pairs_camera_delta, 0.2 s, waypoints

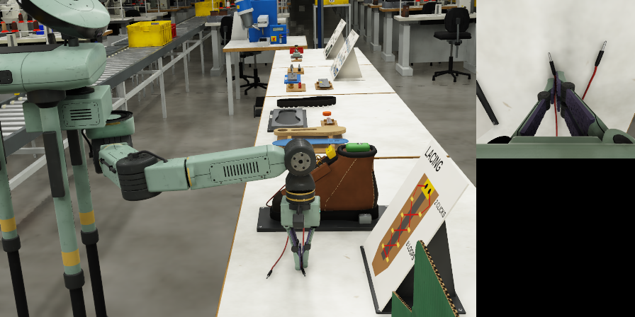R 145 231 1382, 5 96 29, -98 0 17, 1. Base. Camera 647, -5 -96 -29

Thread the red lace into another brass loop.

position x=-1 y=-25 z=-1 rotation rx=-0.3 ry=-5.6 rz=-2.0 grip=-1 | base forward=+0 left=+0 turn_left=+0.0
